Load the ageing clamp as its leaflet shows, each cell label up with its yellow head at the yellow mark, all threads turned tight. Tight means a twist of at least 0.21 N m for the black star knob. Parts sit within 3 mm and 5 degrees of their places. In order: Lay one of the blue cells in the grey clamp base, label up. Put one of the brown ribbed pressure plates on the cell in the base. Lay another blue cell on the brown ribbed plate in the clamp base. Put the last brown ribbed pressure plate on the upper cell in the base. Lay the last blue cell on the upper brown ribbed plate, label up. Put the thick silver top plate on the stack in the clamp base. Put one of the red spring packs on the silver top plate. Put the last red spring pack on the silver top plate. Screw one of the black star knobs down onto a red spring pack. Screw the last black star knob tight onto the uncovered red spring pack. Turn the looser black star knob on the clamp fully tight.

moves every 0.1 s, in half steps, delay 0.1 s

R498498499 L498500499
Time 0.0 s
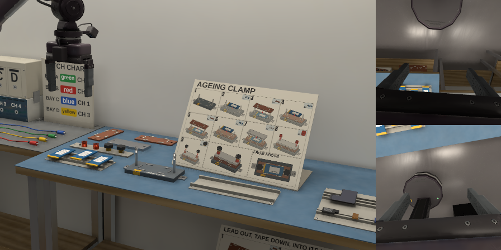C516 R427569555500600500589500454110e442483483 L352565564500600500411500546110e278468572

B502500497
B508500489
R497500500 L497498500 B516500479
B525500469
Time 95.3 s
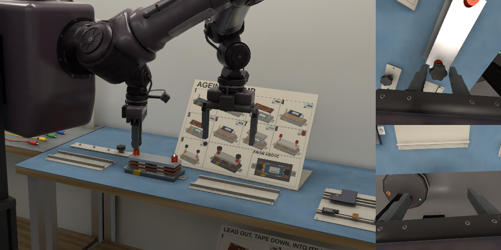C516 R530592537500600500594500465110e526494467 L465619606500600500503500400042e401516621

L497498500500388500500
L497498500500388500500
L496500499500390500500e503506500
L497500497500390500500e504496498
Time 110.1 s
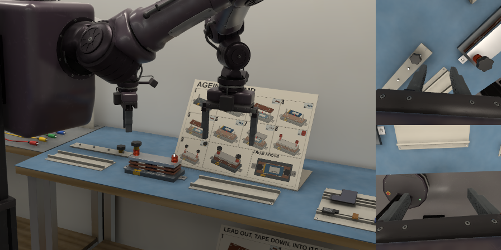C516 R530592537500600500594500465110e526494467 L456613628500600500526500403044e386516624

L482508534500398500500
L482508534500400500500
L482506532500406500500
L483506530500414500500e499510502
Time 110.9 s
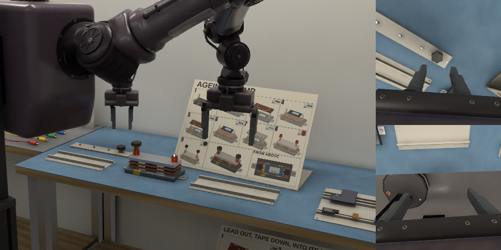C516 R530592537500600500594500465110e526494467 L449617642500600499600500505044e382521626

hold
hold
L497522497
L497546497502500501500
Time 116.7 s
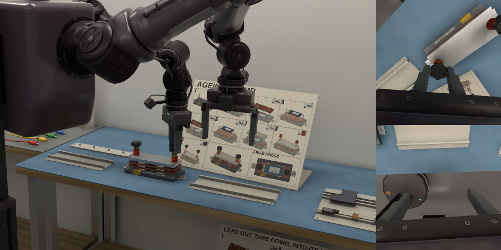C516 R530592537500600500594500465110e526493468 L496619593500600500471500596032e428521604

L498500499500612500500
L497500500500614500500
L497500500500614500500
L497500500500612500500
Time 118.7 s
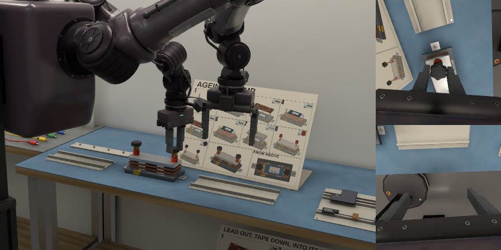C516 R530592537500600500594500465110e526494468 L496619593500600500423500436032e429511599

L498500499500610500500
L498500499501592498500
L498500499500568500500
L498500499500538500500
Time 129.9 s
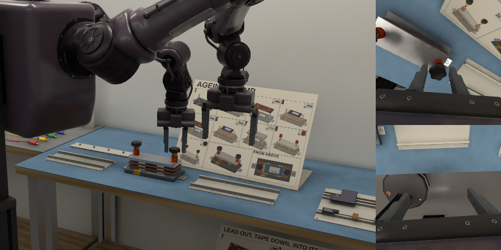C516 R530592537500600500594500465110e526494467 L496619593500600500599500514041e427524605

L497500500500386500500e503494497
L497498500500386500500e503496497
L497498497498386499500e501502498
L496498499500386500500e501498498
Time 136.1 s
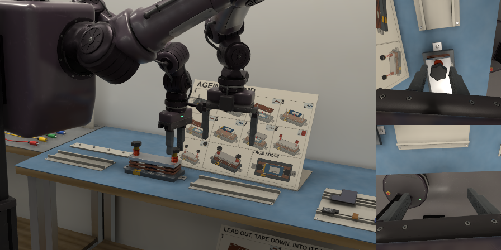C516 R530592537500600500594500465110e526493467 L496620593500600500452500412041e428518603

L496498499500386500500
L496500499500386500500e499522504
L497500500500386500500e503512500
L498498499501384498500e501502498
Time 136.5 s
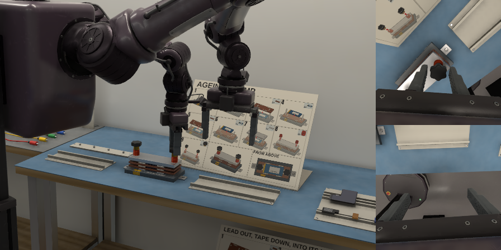C516 R530592537500600500594500465110e526494467 L496620593500600500537500407041e427525605

L498498499501384498500e503498497
L496498499500384500500e501504498
L497496500498386499500e501504498
L496500499498386499500e505502497
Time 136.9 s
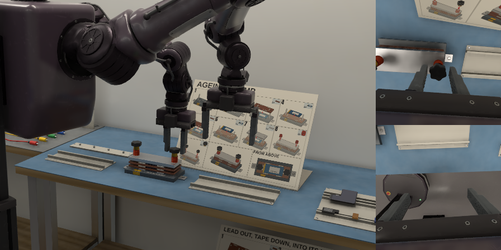C516 R530592537500600500594500465110e526494467 L496620593500600500595500469041e427525606

Re502492510 L498498499500384500500e507502495
L497500497500384500500e505502494
L496500499500386500500e503502497
L497494500500386500500e507502495
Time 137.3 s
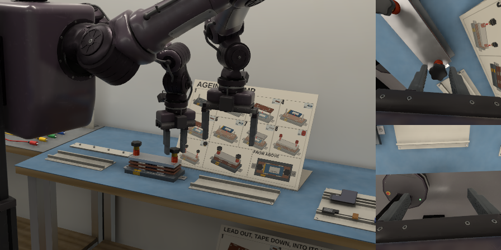C516 R530593537500600500594500465110e526494467 L496620593500600500584500553041e427525606

Re504496508 L496498499500384500500e505504497
L496502499498384499500e503500497
L497500500498384499500e504500495
L498496499500386500500e503504497
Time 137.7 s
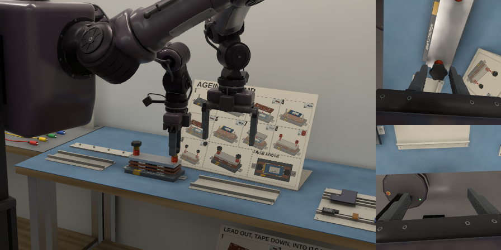C516 R530592537500600500594500465110e526493468 L496620593500600500513500599041e427525606

L497498497500404500500
L497498500500426500482e505506497
L496498502500454500500
Le504492495
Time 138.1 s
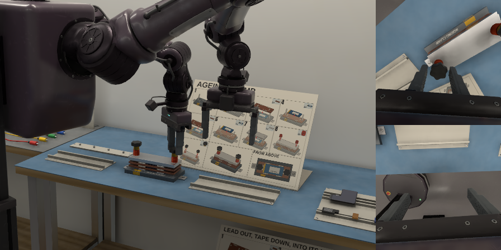C516 R530592537500600500594500465110e526493467 L496619593500600500449500586041e427526606

hold
hold
hold
hold
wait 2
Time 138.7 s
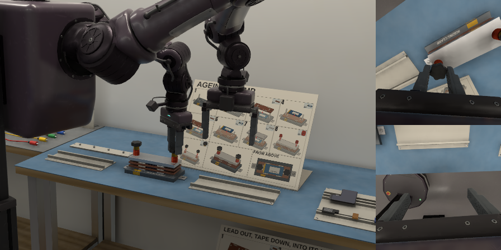C516 R530592537500600500594500465110e526494467 L496620593500600500446500584031e427525605

hold
hold
L496498499
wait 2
L496498499500526500500
L496498499500554500500
L496498499500580500500
L496498499500598500500
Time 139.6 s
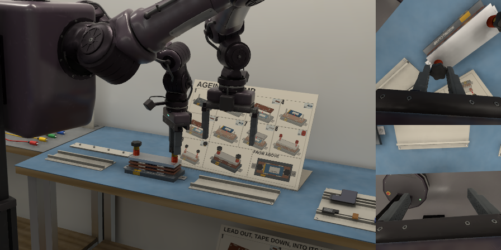C516 R530592537500600500594500465110e526494467 L496620593500600500472500596031e427524605

L496498499500606500500e511472483
L496498499500608500500
L496498499500610500500
L496498499500610500500e511468478
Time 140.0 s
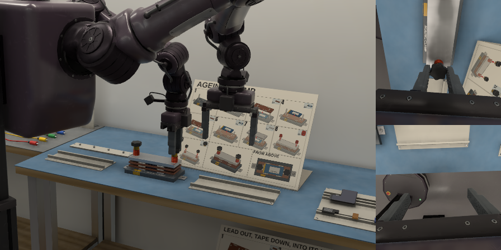C516 R530592537500600500594500465110e526493467 L496620593500600500550500587031e428518603

L496498499500608500500e511476480
L496498502500608500500e507490488
L496498502500608500500e505500494
L496498502500608500500e505506497
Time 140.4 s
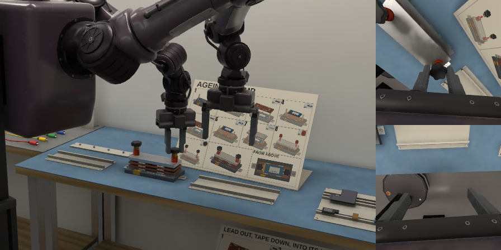C516 R530592537500600500594500465110e526493468 L496620593500600500598500521031e429512600

L497498500500608500500e504506498
L497498500501604498500e505504497
L497498500501578498500e504506498
L497498500501550498500
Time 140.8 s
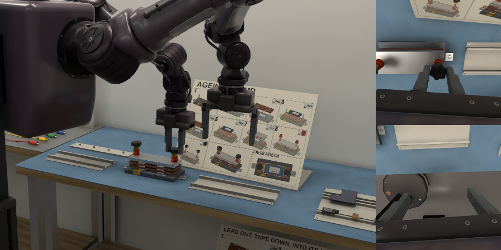C516 R530592537500600500594500465110e526493468 L495620593500600500584500446031e429512600

L497498500501538498500e504506498
L497498500500500500500e505506497
Le504500495
hold
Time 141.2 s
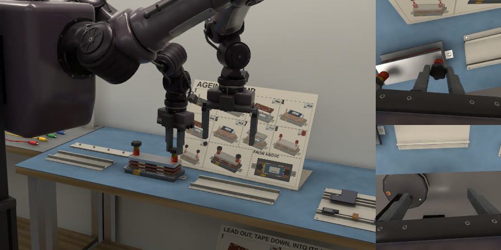C516 R530592537500600500594500465110e526493468 L495620593500600500576500435031e429513600

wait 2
L497498500500502500500
L497498500500516500500
L497498500500532500500e505506497
L497498500500550500500
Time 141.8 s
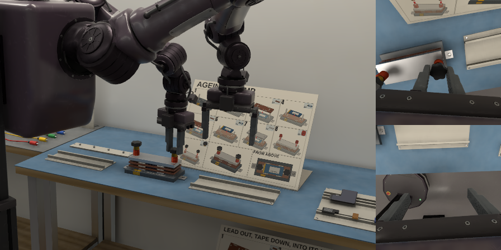C516 R530592537500600500594500465110e526493468 L495620593500600500573500432031e429512599

L497498500500562500500e505506497
L497498500500556500500
L498498499500542500500
L498498499500522500500
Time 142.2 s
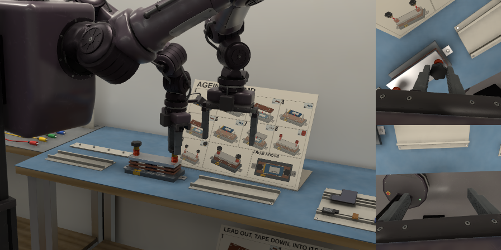C516 R530592537500600500594500465110e526493468 L495620593499600500541500409031e430512599

hold
hold
L498498499498522499500e499514507
L498498499498548499500
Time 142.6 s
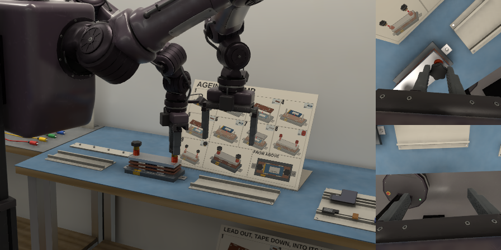C516 R530592537500600500594500465110e526493468 L495620593499600500531500405031e430511599

L498498499498572499500e502508501
L497498497498588499500e500508503
L497498497498596499500e503506500
L497498497498598499500e501500498
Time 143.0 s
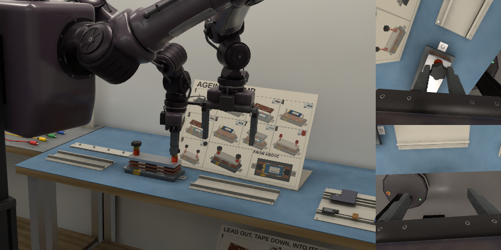C516 R530592537500600500594500465110e526493468 L495620593499600500481500402031e429513600

L497498497498598499500e503506500
L497498497498598499500e502506501
L497498497498598499500e503506500
L497498497498596499500e503502497
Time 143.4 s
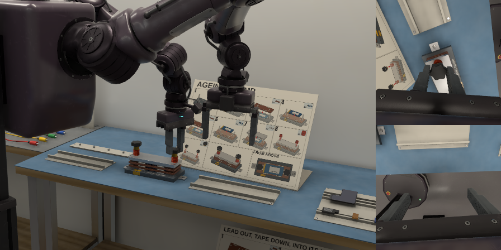C516 R530592537500600500594500465110e526493467 L495620593500600500419500441031e429512600

L497498497498598499500
L497498497498594499500
L495498496500580500500
L495498496500560500500
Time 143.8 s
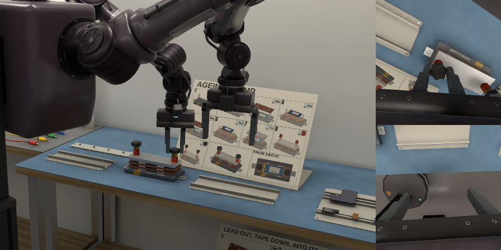C516 R530592537500600500594500465110e526494467 L496620593500600500400500510031e430510598

L495498496498532499500
hold
hold
L496498499500500500500
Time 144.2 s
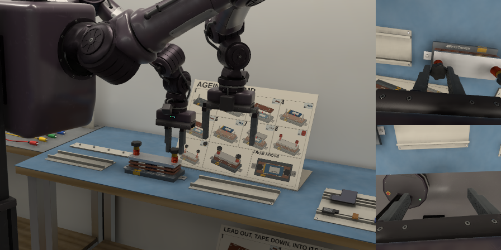C516 R530592537500600500594500465110e526494467 L496620593500600500407500537031e431507596

hold
hold
hold
L497498500500500500500
hold
hold
hold
L496498499500500500510
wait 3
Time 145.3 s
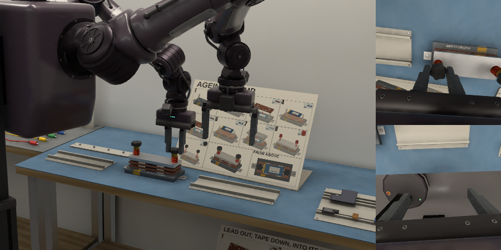C516 R530592537500600500594500465110e526494467 L496620593500600500407500538031e431507595

L497498500
L497498500500482500500
L497500497500456500500
L497500497498428499500
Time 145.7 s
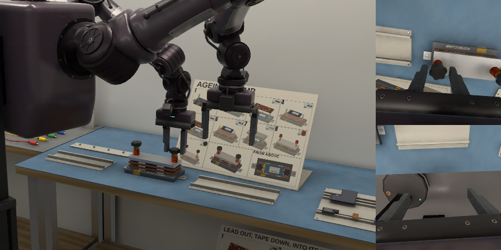C516 R530592537500600500594500465110e526494467 L495620593500600500405500533041e431508596

L496498499500404500500
L496498499500390500500
L497498500500386500500
L497498500500388500500
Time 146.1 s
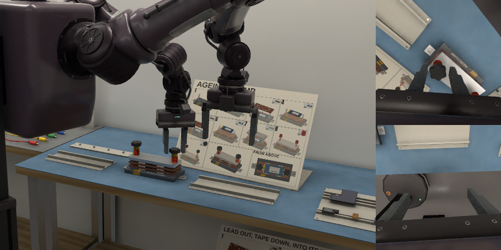C516 R530592537500600500594500465110e526494467 L495620592500600500406500466041e429513600

L496500499500388500500
L496500499500386500500
L497498500500386500500
L497498500500388500500
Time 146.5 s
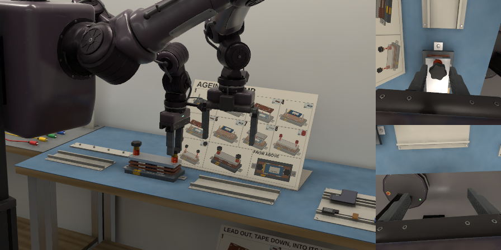C516 R530592537500600500594500465110e526494467 L495620593500600500465500406041e427521605

L497500500500388500500e500520503
L497500497500386500500e507512495
L497498497500386500500e504502495
L497498497500388500500e503502497
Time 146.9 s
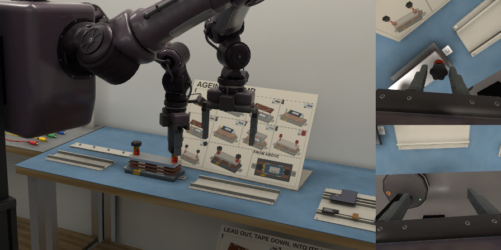C516 R530592537500600500594500465110e526494467 L495620593500600500549500413041e427525606

L496498499499388502500e507508495
L497498500499386502500e507502495
L497500500500386500500e504496495
L497498500500386500500e501500498
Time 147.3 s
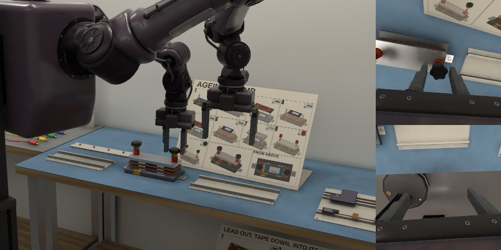C516 R530592537500600500594500465110e526493467 L495620593500600499598500480041e427525606

L497496500500386500500e503502497
L496498499500386500500e507508495
L497500497500386500500e507508495
L498500499500386500500e504498495
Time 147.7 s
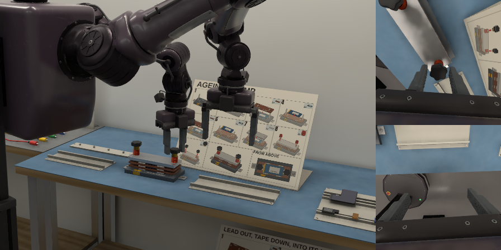C516 R530592537500600500594500465110e526494467 L495620593500600500578500562041e426526606

L496500499500388500500e504498495
L497496500500388500500e501502498
L496498499499386502500e507504495
L496498499499400502500
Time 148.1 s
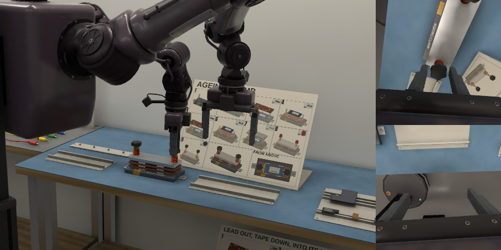C516 R530592537500600500594500465110e526494467 L496620593500600500504500600041e427525606

L498498499500422500482e502514501
L496502499500450500500
hold
L497498500500496500500
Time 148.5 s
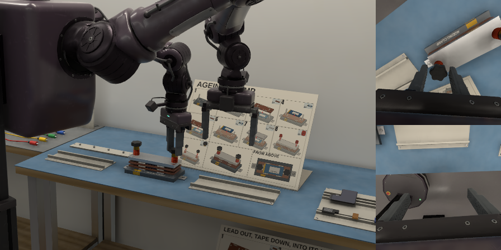C516 R530592537500600500594500465110e526493468 L495620593500600500446500584041e427528606

hold
hold
hold
hold
L497498500501526498500
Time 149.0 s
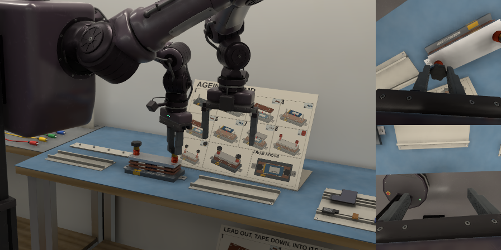C516 R530592537500600500594500465110e526493468 L495620593499600500445500583031e427528606

L497498500501554498500
L497498500500580500500e509480489
L497498497500600500500
L497498497501608498500e509470486
